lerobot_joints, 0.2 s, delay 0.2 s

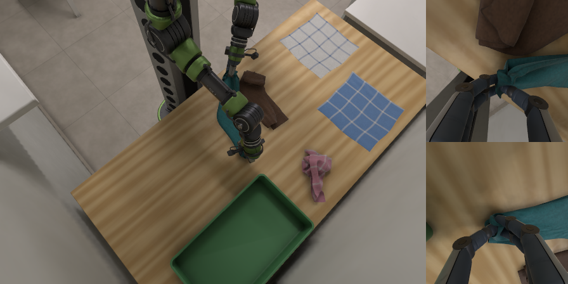R joints 12 -10 86 -17 -47 -148, 405 -308 801, -10 7 -99, -81 58 12, 0, tips 0 -3 145, 12 5 147, -12 9 145. L joints -60 -24 100 18 -36 163, 187 -36 829, -9 -7 -99, 36 -93 3, 0, tips 0 11 144, 12 -2 145, -12 -3 146. Torso joints 784. Base. Camera 441 -624 1750, -16 29 -94, 86 51 1
{"right_j1.pos": 12.1, "right_j2.pos": -9.9, "right_j3.pos": 86.1, "right_j4.pos": -17.3, "right_j5.pos": -46.8, "right_j6.pos": -147.8, "right_grip.pos": 0, "right_thumb_x.pos": 0.0, "right_thumb_y.pos": -3.5, "right_thumb_z.pos": 144.7, "right_index_x.pos": 11.5, "right_index_y.pos": 5.1, "right_index_z.pos": 147.3, "right_middle_x.pos": -11.5, "right_middle_y.pos": 8.9, "right_middle_z.pos": 145.5, "left_j1.pos": -60.1, "left_j2.pos": -24.4, "left_j3.pos": 100.3, "left_j4.pos": 18.1, "left_j5.pos": -35.9, "left_j6.pos": 162.6, "left_grip.pos": 0, "left_thumb_x.pos": 0.0, "left_thumb_y.pos": 10.6, "left_thumb_z.pos": 143.8, "left_index_x.pos": 11.5, "left_index_y.pos": -1.9, "left_index_z.pos": 145.3, "left_middle_x.pos": -11.5, "left_middle_y.pos": -2.5, "left_middle_z.pos": 145.7, "t1.pos": 783.6, "forward.pos": 0.0, "left.pos": 0.0, "turn_left.pos": 0.0}

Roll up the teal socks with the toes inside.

{"right_j1.pos": 12.1, "right_j2.pos": -9.9, "right_j3.pos": 85.9, "right_j4.pos": -17.4, "right_j5.pos": -46.6, "right_j6.pos": -147.7, "right_grip.pos": 0, "right_thumb_x.pos": 0.0, "right_thumb_y.pos": 19.8, "right_thumb_z.pos": 130.3, "right_index_x.pos": 11.5, "right_index_y.pos": -16.8, "right_index_z.pos": 135.6, "right_middle_x.pos": -11.5, "right_middle_y.pos": -8.5, "right_middle_z.pos": 137.5, "left_j1.pos": -60.4, "left_j2.pos": -25.8, "left_j3.pos": 99.7, "left_j4.pos": 22.3, "left_j5.pos": -32.0, "left_j6.pos": 163.3, "left_grip.pos": 0, "left_thumb_x.pos": 0.0, "left_thumb_y.pos": -11.8, "left_thumb_z.pos": 131.3, "left_index_x.pos": 11.5, "left_index_y.pos": 14.6, "left_index_z.pos": 135.6, "left_middle_x.pos": -11.5, "left_middle_y.pos": 15.4, "left_middle_z.pos": 135.6, "t1.pos": 783.5, "forward.pos": 0.0, "left.pos": 0.0, "turn_left.pos": 0.0}
